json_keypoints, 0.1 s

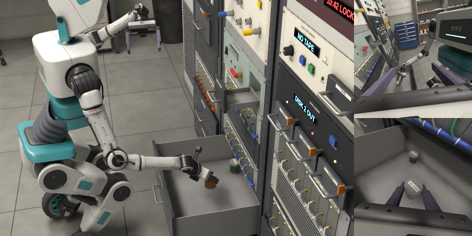R 534 -333 107, 62 26 -74, 40 -92 1, 54. L 410 61 633, -33 -86 -38, -93 37 -2, 128. Camera -289 -1766 1471, 36 77 -53, 90 -44 -4
{"right": {"points": [460.1, -364.2, 195.9, 519.4, -299.0, 106.5, 548.8, -366.5, 107.1]}, "left": {"points": [450.0, 164.6, 678.3, 341.3, 88.2, 631.3, 478.9, 33.9, 634.0]}}

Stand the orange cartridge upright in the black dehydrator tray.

{"right": {"points": [458.6, -359.1, 250.2, 523.0, -300.6, 161.6, 545.8, -360.0, 161.9]}, "left": {"points": [449.8, 164.6, 678.3, 341.1, 88.2, 631.2, 478.7, 33.9, 634.0]}}
